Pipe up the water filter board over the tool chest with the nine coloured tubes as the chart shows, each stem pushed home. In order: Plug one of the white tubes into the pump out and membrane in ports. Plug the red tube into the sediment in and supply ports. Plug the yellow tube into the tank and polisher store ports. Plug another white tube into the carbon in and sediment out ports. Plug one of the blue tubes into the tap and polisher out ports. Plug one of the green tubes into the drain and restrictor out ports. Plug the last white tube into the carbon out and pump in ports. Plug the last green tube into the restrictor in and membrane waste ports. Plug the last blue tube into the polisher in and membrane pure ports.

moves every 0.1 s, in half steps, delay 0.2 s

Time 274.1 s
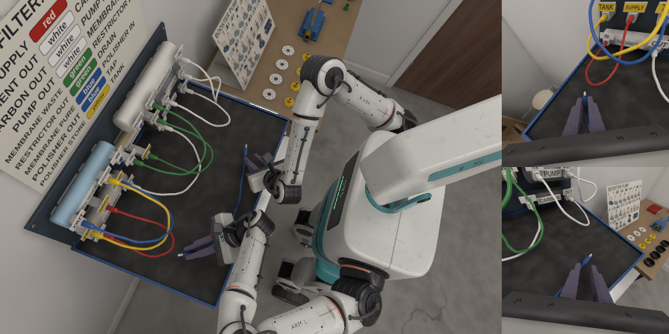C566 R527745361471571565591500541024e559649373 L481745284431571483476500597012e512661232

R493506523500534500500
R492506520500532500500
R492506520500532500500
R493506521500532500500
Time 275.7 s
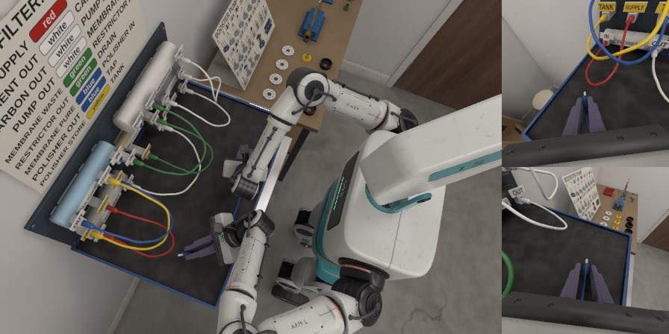C566 R523753371506570571600500491023e553661373 L481745284431571483476500597012e512661232

hold
hold
R490476498500488500500 L495486513500514500500e505506478
R479450498500478500500 L489470526500526500500e510510461
R475436498500472500500 L492454536500530500500e515496463
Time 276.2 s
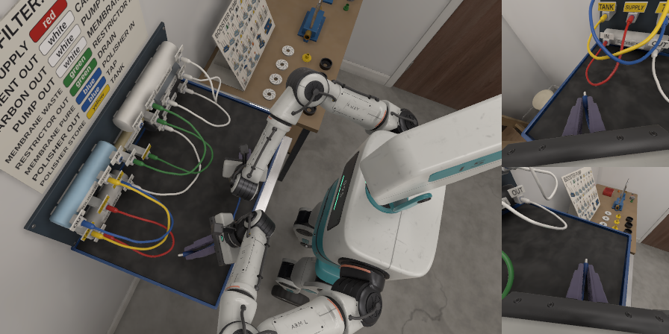C566 R523753371506570571600500491011e553661373 L481745284431571483476500597012e512661232

R470438500500468500500 L492440544500530500500
R464442502500468500500 L494432550500528500500
R460446503500466500500 L496428550502524501500
R459448505500466500500e528464520 L497426549502524501500
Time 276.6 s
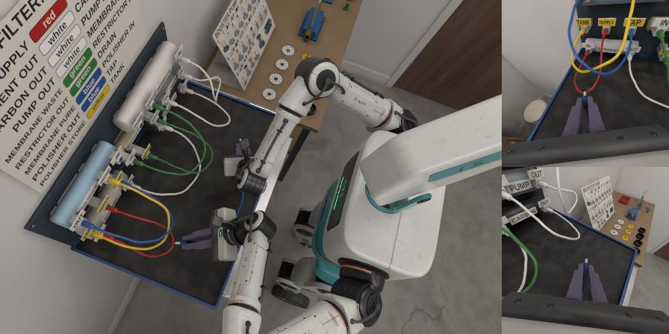C566 R518741370492571570599500512011e558652376 L479735292429571498497500600012e515660224

R459450505500466500500 L499428549500524500500
R459450505500466500500 L498428551500524500500
R461452505500466500500 L496428552500524500500
R461450505499466502500 L484432554500522500500
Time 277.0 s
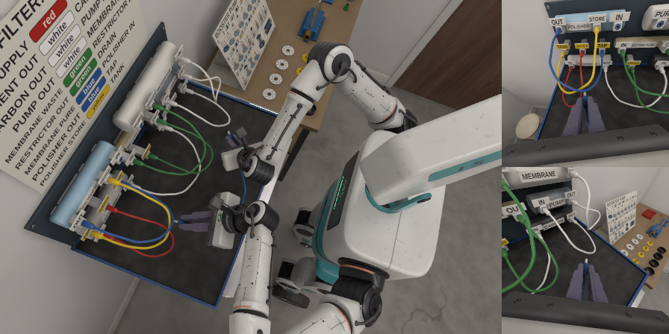C566 R509729371474571566593500537011e564645381 L478719303430571511516500599012e519654222

R460450503499466502500 L474442558502520501500e502482520
R460452503500466500500 L458458558501514503500e495486533
R459452505502464501500 L444474557501508503500e486494544
R459450505500464500500 L434488555e481502551
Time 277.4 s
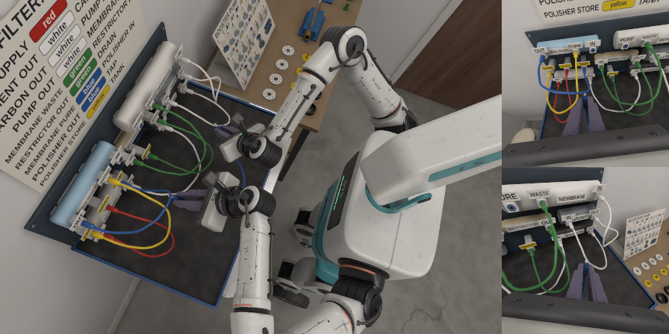C566 R500718372457571556580500560011e570640389 L475704315433571523532500595012e520650225

R460450503500466500500 L431496551500502500500e480508552
R460450503499466502500 L437500541e482510544
R462450504500466500500 L448500530e486508533
R462450504500466500500 L456500523e489508526
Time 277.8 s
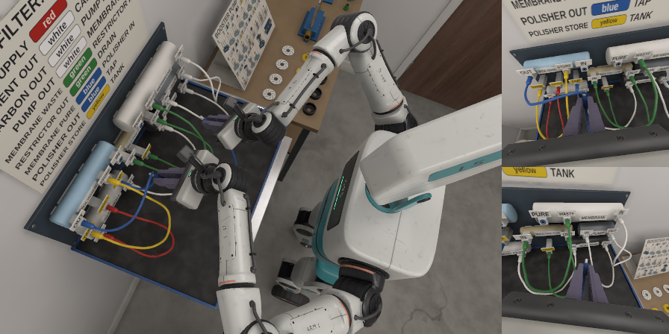C566 R491707373444571543561500579011e577639398 L461701327434571525536500593012e517650236

R464456502500468500500 L460502518e493508523
R478474502500480500500 L476502512
R491490501 L492500503501500503500
hold
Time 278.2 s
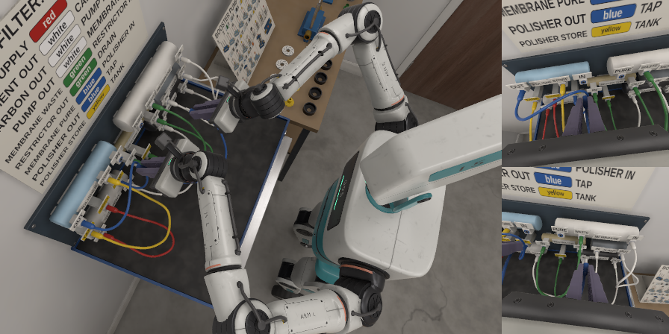C566 R482696374435571527539500592011e581640406 L451701333434571525536500593012e514652243

hold
hold
hold
hold
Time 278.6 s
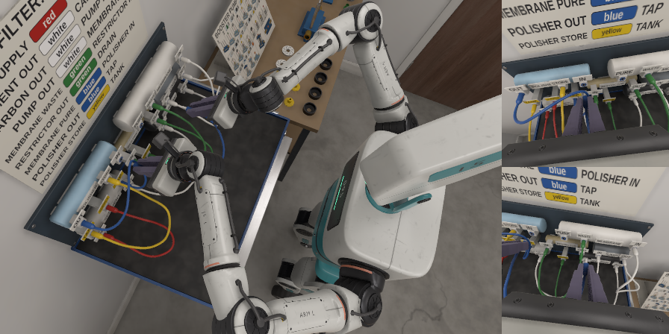C566 R481694374434571525536500593011e582641406 L450701333433570526536500593012e514652243

hold
hold
hold
R501502498
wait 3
L484500506
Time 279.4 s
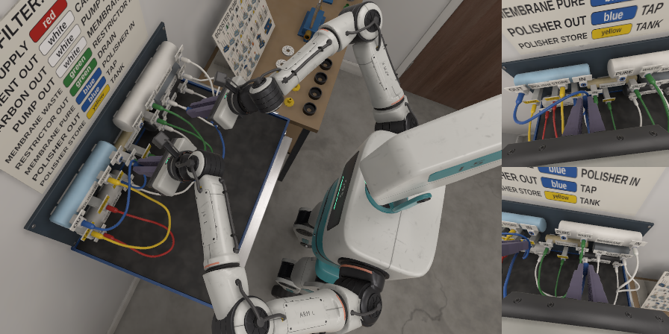C566 R481695373434571526536500593011e582641406 L450701333433570526536500593012e514652243

L471500512
L474500511
L482500508
R502500501 L487498505
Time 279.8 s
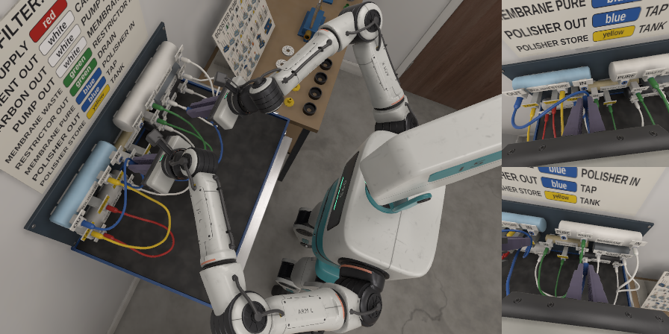C566 R481695373434571526536500593011e582641406 L446701335434570526536500593012e513653245

L490500504
hold
hold
hold
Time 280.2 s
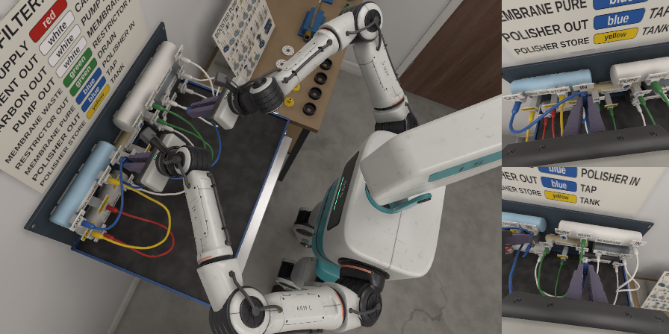C566 R482695373434571526536500593011e582641406 L443701336434570525536500593012e512654247

L485498505
L471496507502500505500
L459496511503500508500
L450496512503500508500
L450496512505500509500
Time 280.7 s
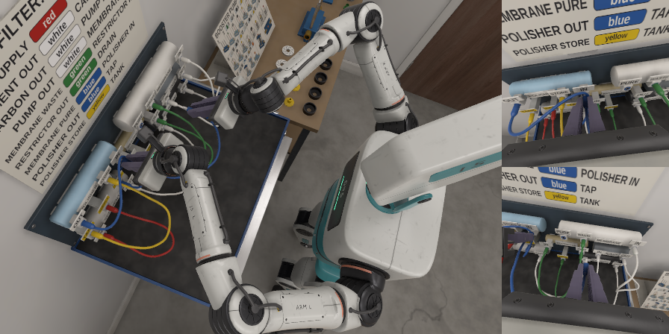C566 R482695373434571526536500593011e582641406 L442701336434570526536500593012e512655248

L453496509504500510500
L467496506503498508500
L483496504502498505500
L490498502501498503500
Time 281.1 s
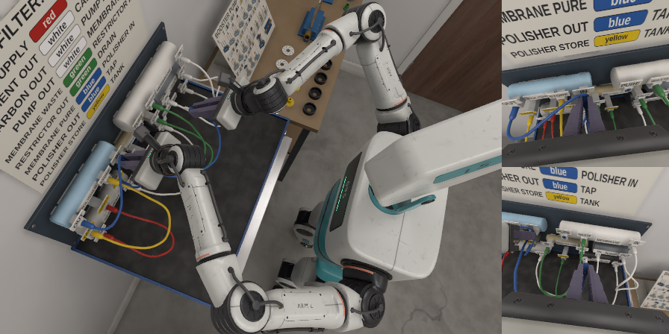C566 R483694373434570526536500593011e582641406 L441701337435571526537500593012e511656250

L495498502e504492500
L497498503
hold
hold
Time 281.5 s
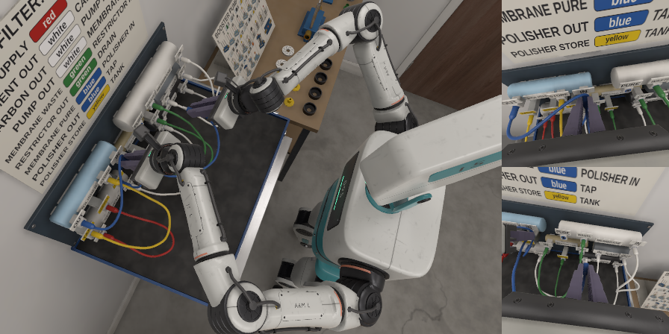C566 R482695373434571526536500593011e582641406 L441701337435571526536500593012e512655250

L497498503500500500512
hold
hold
L497498501501500503500
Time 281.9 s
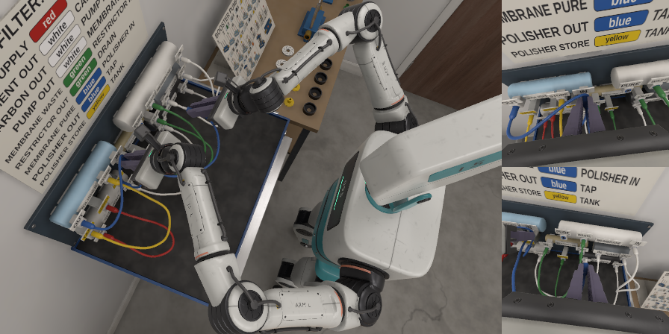C566 R482695373434571526536500593011e582641406 L441701337435571525536500593012e512655250

hold
hold
L513486495
L539462484
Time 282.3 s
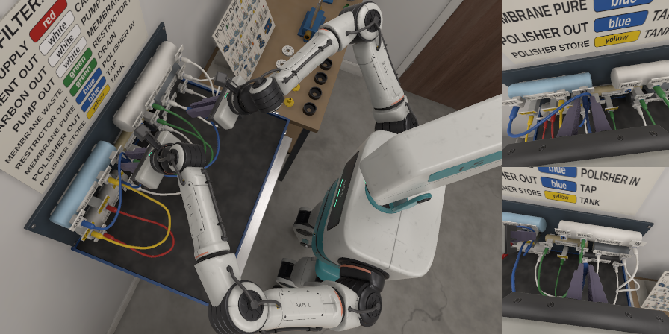C566 R482695374434571526536500593011e582641406 L441701337434571525536500593024e512654250

L566446476
L582442469
L588448465e532462455
L595454464e536462456
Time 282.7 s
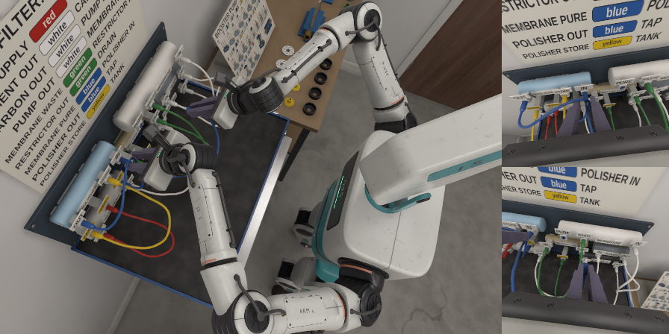C566 R481695374434571525536500593011e582641406 L449694334434570526536500593024e515651245

R496498479 L601472460500496500500e533472457
R486494440 L602496458499494497500e529480462
R468500422 L599516459499494497500e526482470
R449512431 L598532458499492497500e523484477
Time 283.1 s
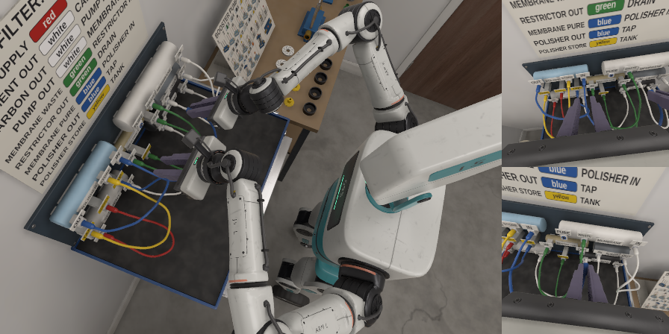C566 R481695372434571525536500593011e581641405 L470684326433570525535500594024e522644234

R438522457 L588550465496490498500e515488489
R434526486 L574572473496490498500e504494506
R438524502 L557590478497490497500e494498519
R448518511 L538602481497490497500e484504534
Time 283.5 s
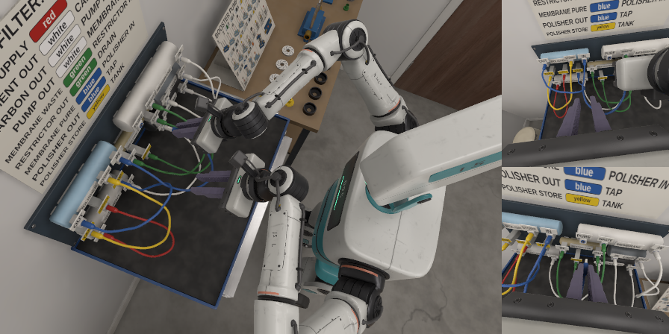C566 R471697358435571526537499593011e570642391 L490691318432570521530500595024e527640229

R465510511 L530608486497490497500e476510548
R484504506 L528608490495492496500e472514558
L528606490497492497500e470520568
L527606487497490497500e468526576
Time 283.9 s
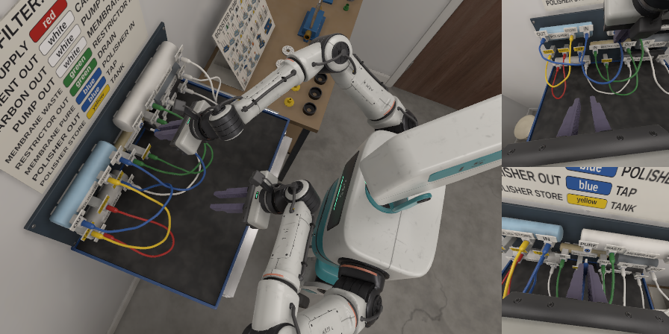C566 R460701359434571526536500593011e564648388 L500712314431571515523501597024e523641236

L521580491
L510536498
L503508499500498500500
hold
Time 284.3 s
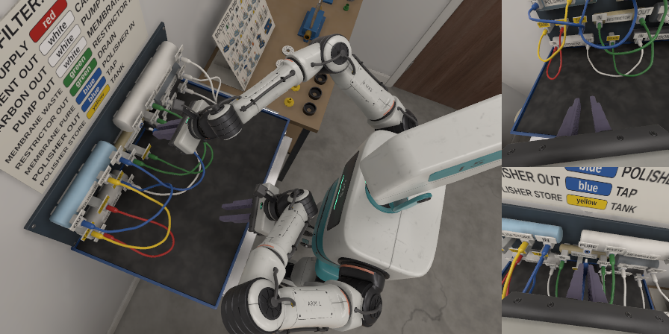C566 R459701359434571526536500593011e563648388 L506734312432572509517503598024e517646251

hold
R485500505
R472498510
R473500508
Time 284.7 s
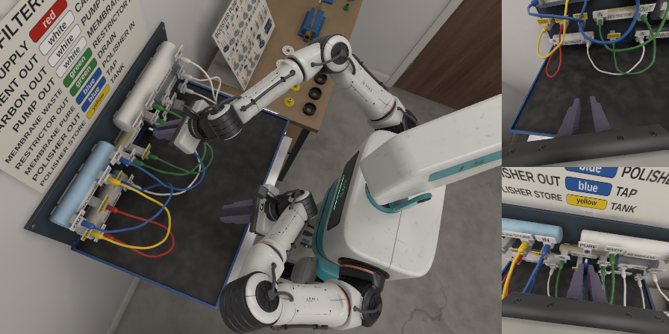C566 R460701359434571526536500593011e563648388 L506735311432572509516503599024e517646252

R481500505
R488500504
R491500505
R495500502
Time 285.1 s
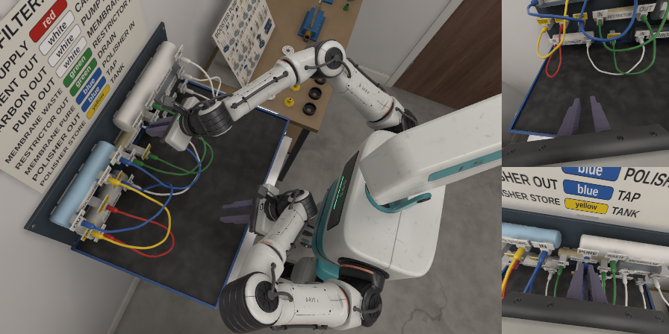C566 R454701361434571526536500593011e561651386 L506735312432572509516503599024e517646252

hold
R497500501
hold
R495500502
R485500509501500503500
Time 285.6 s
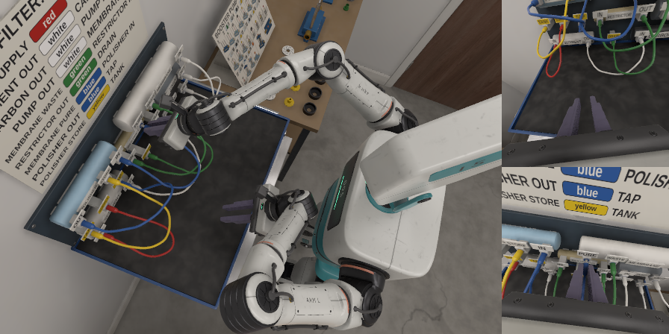C566 R453701361434571526536500593011e560652386 L506735311432572509516503599024e517646252

R473500517502500505500
R461500525503500508500
R453498530503500508500e491512490
R450498531502500510500
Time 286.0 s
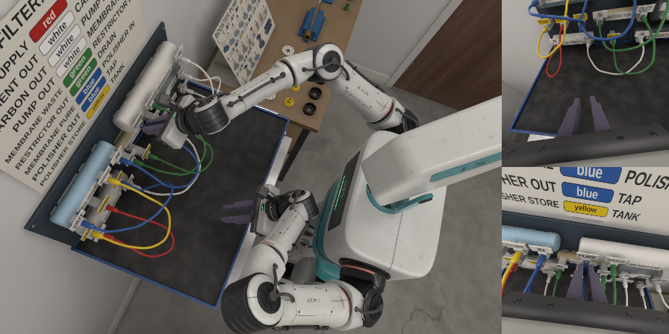C566 R452701362434571525536500593011e560653385 L507734311431572509516503599024e517646252

hold
R470500520503502508500
R483500510502502505500
R491500505501500503500 L493504501
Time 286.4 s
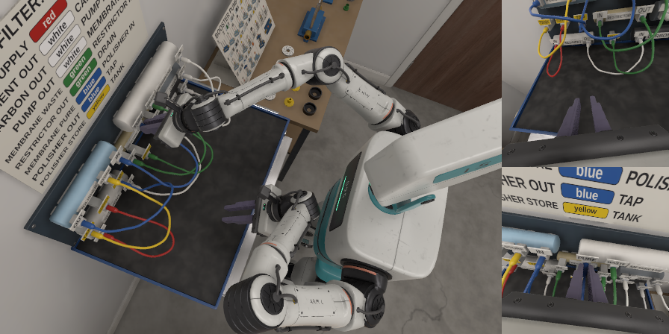C566 R451701363434571525535500594011e559654384 L507734311431572509516503599024e517646252

R496500500
R496502500
hold
hold
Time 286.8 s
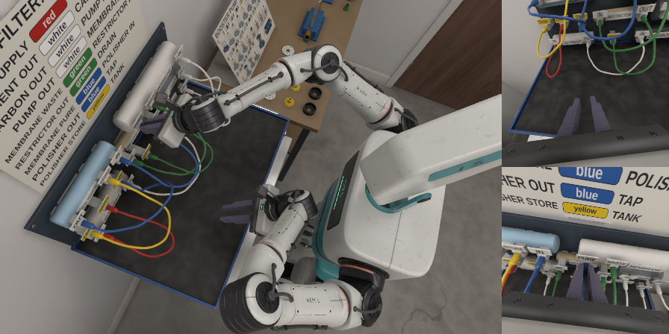C566 R451701363434571525536500593011e559653384 L506735311432572509516503599024e517646252

R496502500500500500513
hold
hold
hold
hold
